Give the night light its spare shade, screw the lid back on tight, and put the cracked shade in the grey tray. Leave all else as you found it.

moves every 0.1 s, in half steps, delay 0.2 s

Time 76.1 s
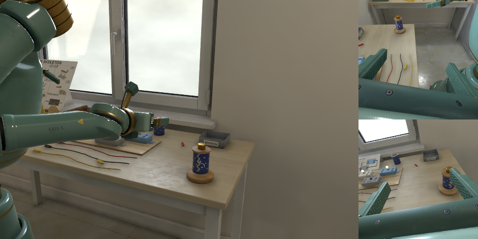C515 R479552452533522592594497467110e401531363 L378540515583536458449520416110e272531499

hold
B501499497
B502495488
B504490477
B505485466
B507481456
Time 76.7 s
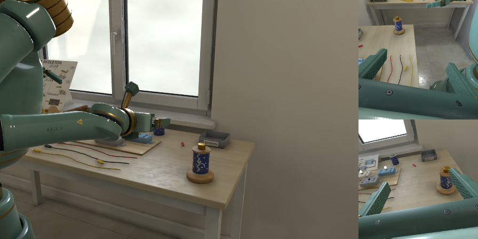C515 R482552448537522590593497463110e401531362 L383540514582536455446520418110e277531503

B508477446
B509474438
B510471432
B511468427
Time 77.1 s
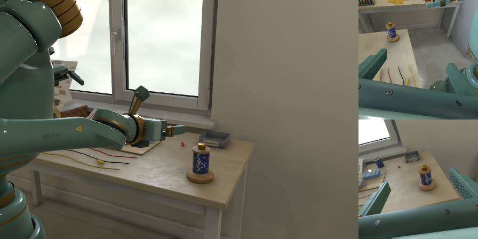C515 R495552429550522584586497449110e401531357 L408540510573536443434520428110e301531516

B511467424
B511467423
B511467423
B511468426
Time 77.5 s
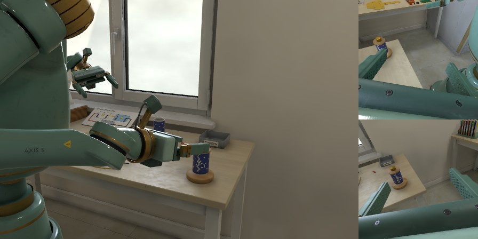C515 R508552398568522570572497431110e400531350 L442540498558536427419520445110e339531528

B511470431
B510473437
B508476444
B507480453
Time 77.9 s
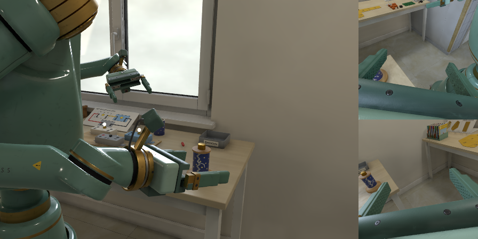C515 R514552368581522554556497417110e398531345 L471540480542537417409520463110e376531531

B506484463
B504489474
B503494485
hold
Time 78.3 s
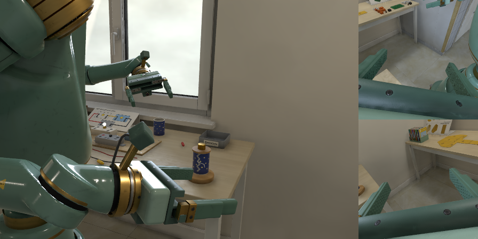C515 R514552351587522544546497411110e396531341 L484540467531537412405520474110e396531529

hold
hold
hold
hold
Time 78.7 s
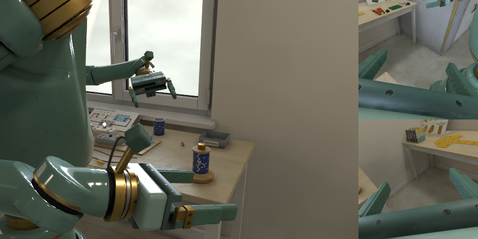C515 R514552350588522543545497411110e396531341 L485540466531537412405520475110e398531529

hold
L500502500502502496500
L499506498506504491500
L499512498512506485500
L499516498517510479500e501498502
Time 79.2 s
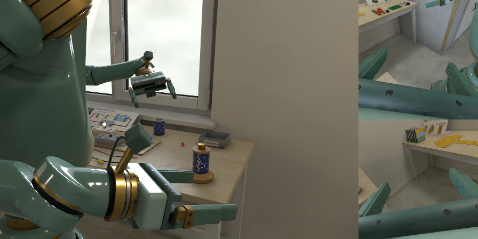C515 R514552350588522543545497411110e396531341 L485541466531537413406523477110e398531529

L499520498523514473500e502496503
L498524501526518466500e503498501
L498528501531522460500e503500501
L498532501535526455500e503500501
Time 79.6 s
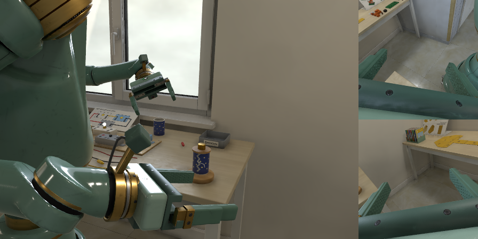C515 R514552350588522543545497411110e396531341 L485546466531545416411545492110e398531529

L499534503540532452500e503498501
L501536504544536447500e504498499
L502536506547542445500e503500501
L501538509550546442500e506500501
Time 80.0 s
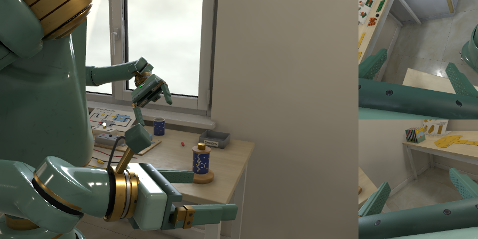C515 R514552350588522543545497411110e396531341 L485553466531557424436572528110e399531529

L503536512554552440500e504498502
L503536515557556441500e503498501
L506534516558562440500e504500499
L507530517561566440500e504500499
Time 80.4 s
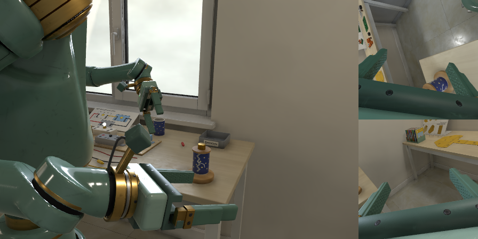C515 R514552350588522543545497411110e396531341 L485562469534571438490568573110e400531529

L509526521565570442500e504500499
L510524522567572446500e506500501
L512520521567574448500e506500501
L514514522569576452500e504500499
